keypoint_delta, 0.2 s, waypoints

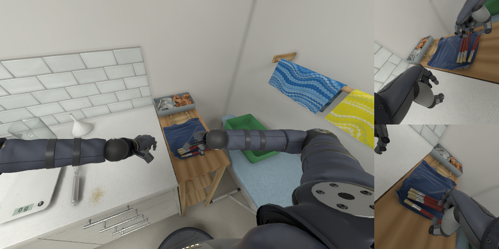R 57 554 374, 0 100 -1, -29 0 96, 19, tips 17 24 107, 17 72 108, 7 43 74, -10 40 66, -21 39 60. L -166 531 336, 3 100 8, -35 9 -93, 15, tips 15 -26 124, 15 -68 125, 6 -43 74, -10 -40 66, -21 -39 59. Base. Head -20 46. Camera 1510, 0 72 70, 100 0 0

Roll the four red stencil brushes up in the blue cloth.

R500503500498500506502500495t500504500i501495500m500500500r500500499l499500500 L500500500502500504499500496t500500500i500500500m500500500r500500499l499500499 B500500500
